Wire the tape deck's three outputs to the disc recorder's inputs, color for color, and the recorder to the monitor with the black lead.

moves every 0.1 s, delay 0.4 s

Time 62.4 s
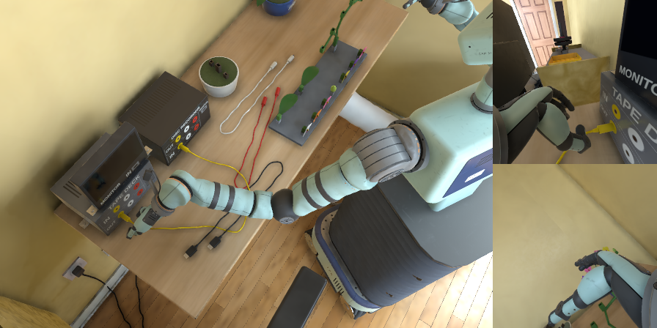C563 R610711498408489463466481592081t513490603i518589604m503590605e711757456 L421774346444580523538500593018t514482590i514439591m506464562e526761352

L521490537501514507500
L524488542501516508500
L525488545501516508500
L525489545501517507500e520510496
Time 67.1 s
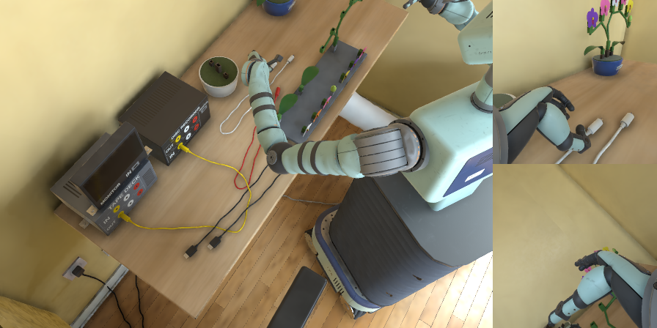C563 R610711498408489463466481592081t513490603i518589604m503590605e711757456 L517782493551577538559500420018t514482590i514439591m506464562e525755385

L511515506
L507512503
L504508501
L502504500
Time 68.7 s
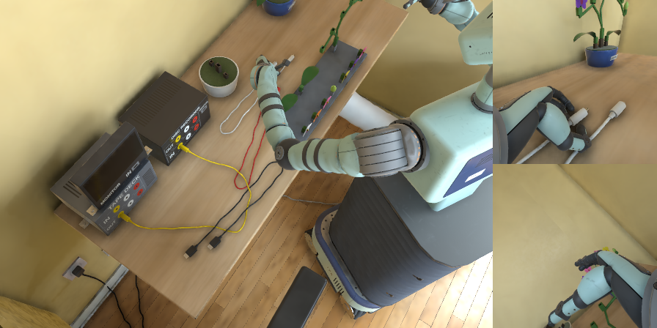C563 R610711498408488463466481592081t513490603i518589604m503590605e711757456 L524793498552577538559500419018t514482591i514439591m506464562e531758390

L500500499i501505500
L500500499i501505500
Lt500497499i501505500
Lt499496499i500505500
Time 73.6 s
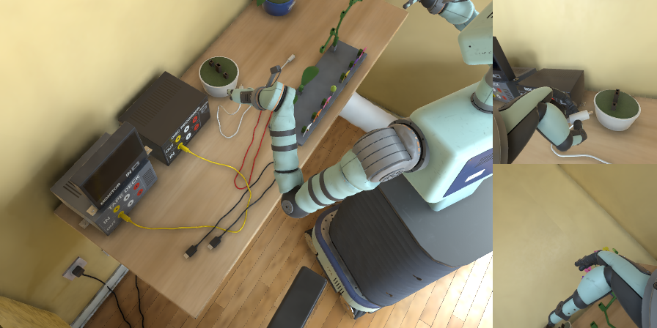C563 R610711498408489463466481592081t513490603i518589604m503590605e711757456 L494757441493578563599500511003t514473590i518453592m506463553e535768357

L480522475499481500500e508504497
L479526477499481500500t503491496e507503498
L479528478499481500500e506502500
L479529479499481500500e504502502
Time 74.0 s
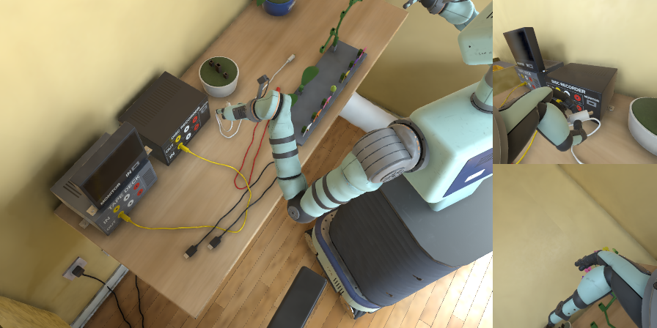C563 R610711498408489463466481592081t513490603i518589604m503590605e711757456 L485762429476578557592500539003t514473590i518453592m506463553e539770355

L479527483500484500500
L479522488500487500500
L481515495499491500500
L484509501500494500500
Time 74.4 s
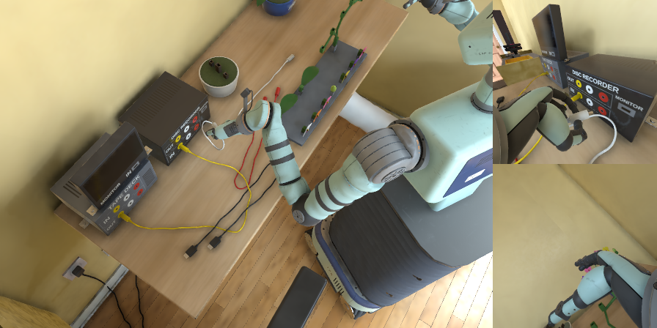C563 R610711498408489463466481592081t513490603i518589604m503590605e711757456 L475774419461579547577500564003t514473590i518453592m506463553e543771353

L488503503500497500500t503492497i499508495
L493500503t503493498
L497499502t503496499i499505497
Li500504498
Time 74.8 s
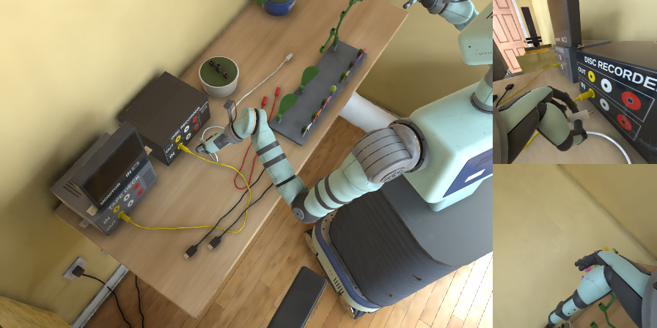C563 R610711498408489463466481592081t513490603i518589604m503590605e711757456 L465784413452579538563500578003t514473590i518453592m506463553e542771356

Lt501496499
hold
hold
L498498501501501502500
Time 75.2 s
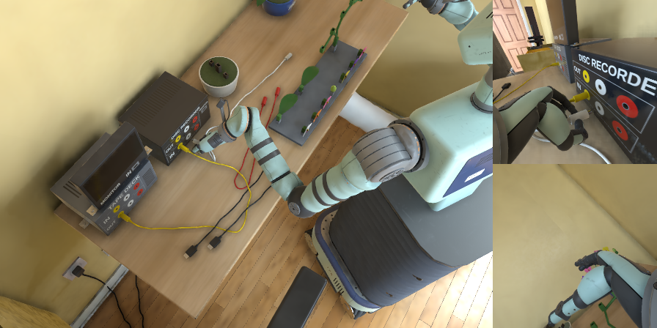C563 R610711498408489463466481592081t513490603i518589604m503590605e711757456 L461786415451579536560500580004t516474590i515453592m506463553e540770359

L496498503502503503500
L495499504
L495499503e493496501
L496498503
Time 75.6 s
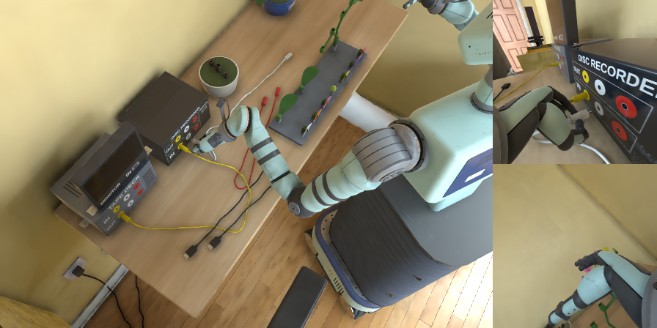C563 R610711498408489463466481592081t513490603i518589604m503590605e711757456 L461786415451579537561500580004t516474591i515452592m506463553e539770359

L497498502
L497499501t500495498
L497499501t500494498i501506497
hold
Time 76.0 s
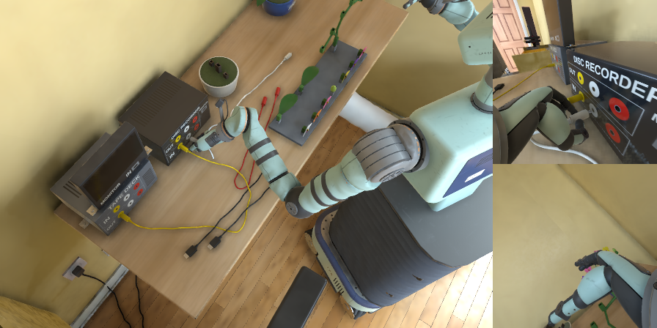C563 R610711498408489463466481592081t513490603i518589604m503590605e711757456 L459786417450577539563501578004t516474591i515452592m506463553e537769358

Lt501493497i501508496
Lt502492497i502508496
L499499501t502491496i502509495
Li502510495
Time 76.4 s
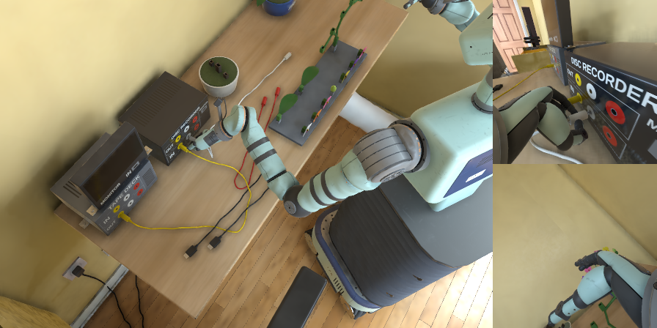C563 R611711498408488463466481592081t513490603i518589604m503590605e711757456 L458785417450577539563501578004t515474590i515452592m506463553e536768359

Lt503488495i502513492
Lt503482491i503518487
Lt504480490i504519486
L499499502t504480489i505520485
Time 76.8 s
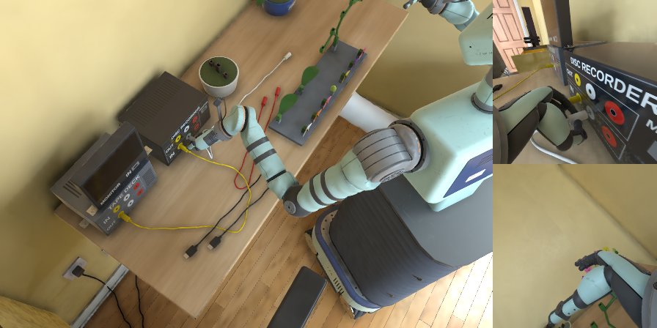C563 R610711498408488463466481592081t513490603i518589604m503590605e711757456 L458785417450577539563501578003t514473590i516452592m506463553e536768359

L499499503
L498499504
L497500505
L497499505
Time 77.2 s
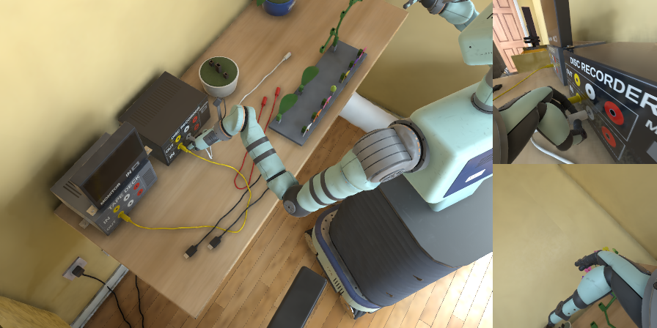C563 R610711498408488463466481592081t513490603i518589604m503590605e711757456 L458785417450577539562501578003t514473589i516452592m506463553e536768359

L496499506
L495499506
L494499506
L495499506
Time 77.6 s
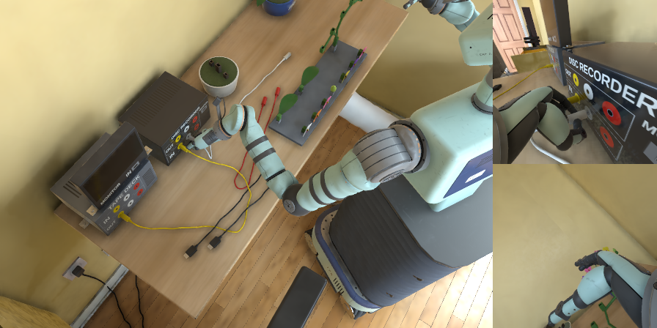C563 R610711497408489463466481592081t513490603i518589604m503590605e711757456 L457786418450577539562501578002t514472589i515452592m506463553e536768360

L495499505
hold
hold
L498498502t503483491i504519487
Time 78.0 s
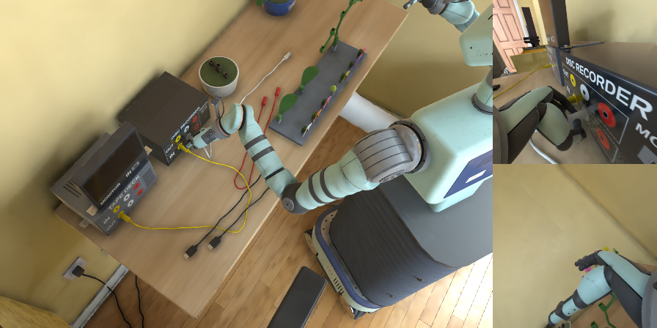C563 R610711497408488463466481592081t513490603i518589604m503590605e711757456 L456786419450577539562501578002t514472589i515452592m506463553e535768361

L500498500t502492497i502510495
L500498499t500501500i500501500
Li500499500
L501499500t500502500i500498500
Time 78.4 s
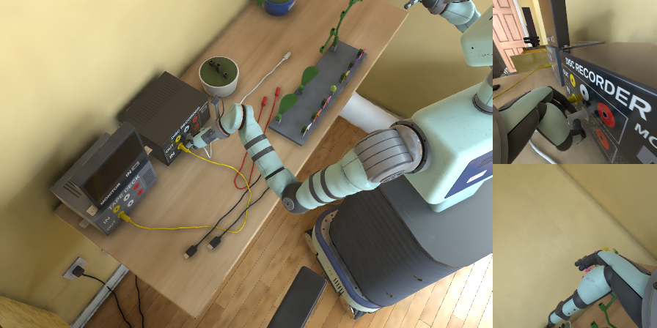C563 R611711497408488463466481592081t513490603i518589604m503590605e711757456 L456786419450577539562501578002t513472589i515452592m506463553e535767361

Li500498499
L502496499t500504501i500497499
L503492497t500510502i499488499m500501504
L507488494i498488499m500500505
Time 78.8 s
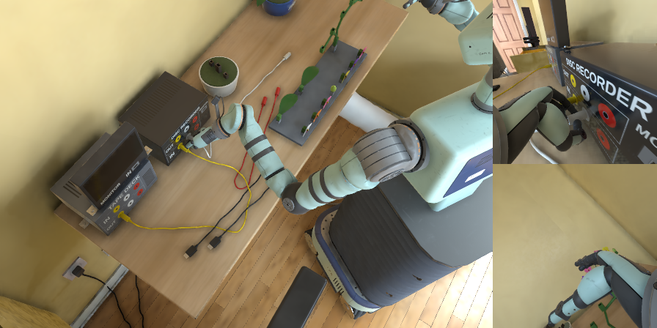C563 R610711498408488463466481592081t513490603i518589604m503590605e711757456 L456785419450577539562501578004t513473589i515451593m506463553e535768361

L512483492t501504500i499493499m500500505e505503495
L517480488i500499500m500500505e508504493
L521480486m500500504e513506493
L518484488e512506495
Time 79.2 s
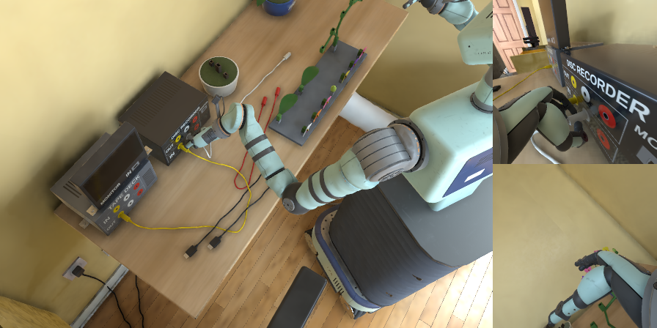C563 R610711498408489463466481592081t513490603i518589604m503590605e711757456 L457784419450577539563501578011t513478590i515446592m506463554e536768361

L513489491m500500502e508504497
L507495495
hold
hold
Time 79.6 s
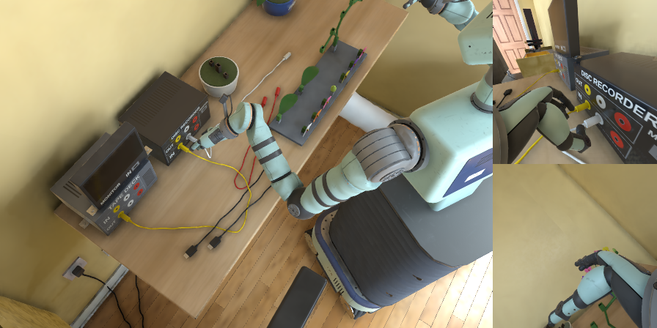C563 R610711498408489463466481592081t513490603i518589604m503590605e711757456 L464777414450577539563501578018t514482590i514439591m506463560e540770357

hold
L503496503500502500500
L506494507500505500500
L509492513501508500500
